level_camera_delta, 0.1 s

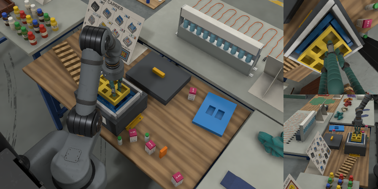R -114 1173 876, 0 100 0, 76 0 -65, 27. Base. Camera 1345, 1 81 59, 100 -2 0

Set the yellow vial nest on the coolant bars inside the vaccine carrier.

R500517500500500500494 B500500500
